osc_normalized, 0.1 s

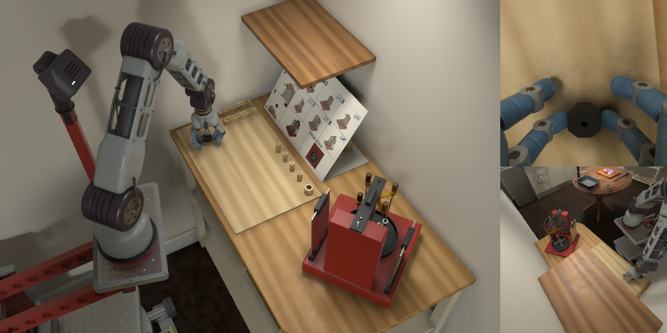R 581 413 32, 0 0 -100, -100 0 0, 48, tips 18 -32 147, 18 32 146, -18 22 149, -18 -22 149. Base. Camera 535 -900 1421, 9 64 -77, 98 -20 -5

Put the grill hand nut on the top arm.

[0.000, 0.000, 0.068, 0.000, 0.000, 0.000, 0.23, 0.000, 0.000, 0.000, 0.000, 0.000, 0.000, 0.000, 0.000, 0.000, 0.000, 0.000, 0.000, 0.000, 0.000, 0.000]
